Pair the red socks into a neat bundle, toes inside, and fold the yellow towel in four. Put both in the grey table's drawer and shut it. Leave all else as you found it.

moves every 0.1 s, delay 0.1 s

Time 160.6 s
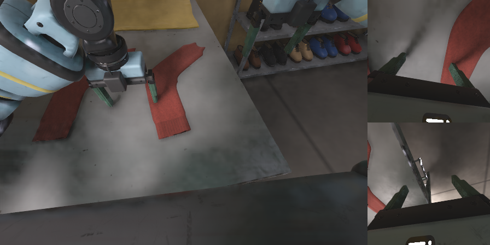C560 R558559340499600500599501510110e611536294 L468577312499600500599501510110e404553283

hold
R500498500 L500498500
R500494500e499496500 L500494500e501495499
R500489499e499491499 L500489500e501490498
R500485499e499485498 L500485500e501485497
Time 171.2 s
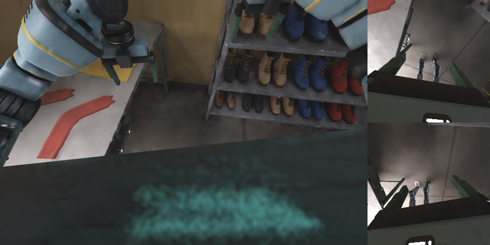C560 R555565365499600500599501510110e600541311 L465582337499600500599501510110e407558296

B559473579
B559473579
B557473578
B554474574
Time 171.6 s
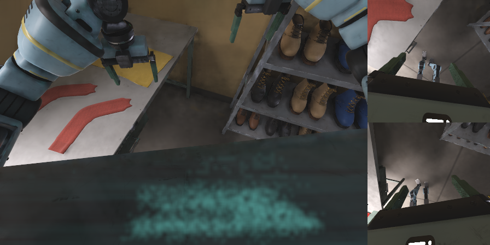C560 R555565365499600500599501510110e598541317 L465582337499600500599501510110e406558297

B551476569
B546478563
B540480555
B534482547
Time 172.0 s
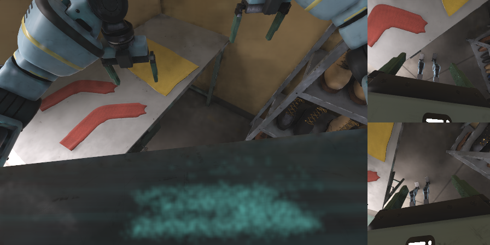C560 R555565365499600500599501510110e600541310 L465583337499600500599501510110e407558296

B527486537
B519490527
B511494516
hold
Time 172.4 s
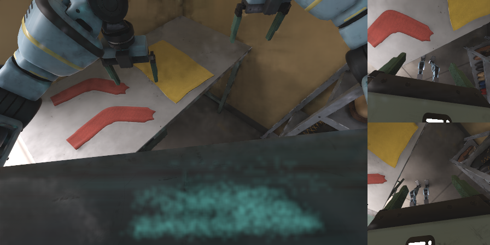C560 R555565365499600500599501510110e599541312 L465583337499600500599501510110e407558296

hold
hold
hold
hold
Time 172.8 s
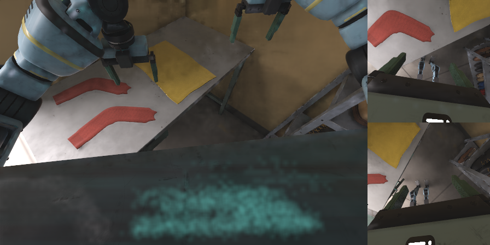C560 R555565365499600500599501510110e600541311 L465582337499600500599501510110e408558297

hold
hold
hold
R494506498501498500497e502499499 L495504503501504500497e493496498
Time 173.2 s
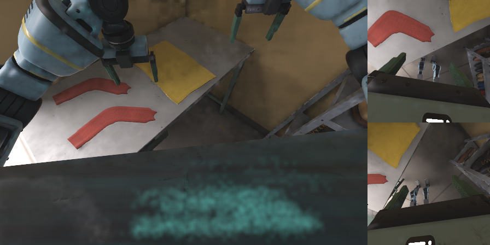C560 R555565365499600500599501510110e600541311 L465583337499600500599501510110e408558296

R488513495502496501490e505499498 L490509506502508499490e485492495
R481520492502494501500e506499497 L484514509502512498500e479489492
R475524490503492501494e504499498 L480517511503516498494e477489490
R473527489503491501500e501506499 L477519512503517498500e479496489
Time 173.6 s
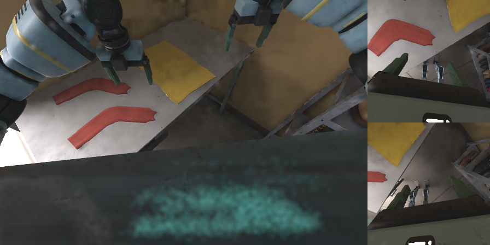C560 R551570363498600502599502516100e601541310 L461586339501600502600499499100e402555294

R473528489503491502493e498512501 L477519512504517498493e482503489
R473528489503491502500 L478520512504517498500
R474528489503491501494 L478520512503518498494
R473527489503491501500 L478519512503518498500
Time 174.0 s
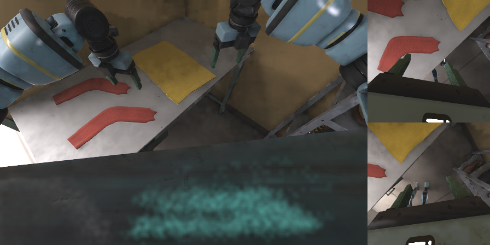C560 R539582358495600506596502529087e601545310 L452595344505600506596497473087e394555289

R472528489503491502493 L478520512504517498493
R473527489503491502500 L478519512504517498500
R473528488503491502494 L478520512503517498494
R473528489504491502500 L478519512503517498500
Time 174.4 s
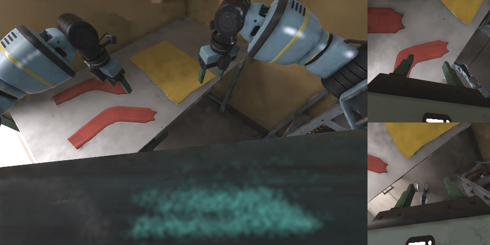C560 R526596352492599511590503543068e597552311 L441604350511599509584495446068e389559285

R473528489504491501493 L478520512504518498493
R473527488503491501500 L478519512504518498500
R473528489503491501494e487512501 L478520511503517499494
R473528489503491502500 L479520511503517499500
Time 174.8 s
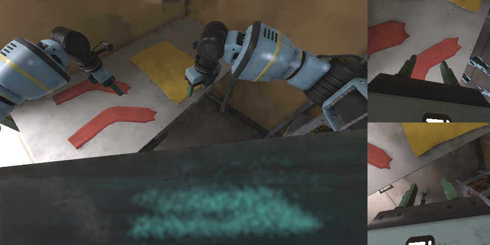C560 R515606348489598514584502554061e592559311 L433612355516598509569496428061e387562282

R473527489503491502493 L479519511504518498493
R474528489503492501500 L478520511504518498500
R474526489504492501497 L479519511503517498497
R478521491503493501500 L484516509503514499500
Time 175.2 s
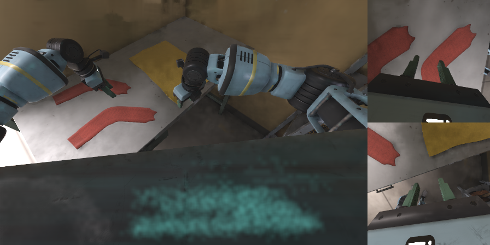C560 R503619343485597517577501564048e585565312 L423620360521597509547498412048e387564282

R484516493502495501500 L488511506502510499500
R492508496501497501500 L493505503
L498502501501501500500
hold
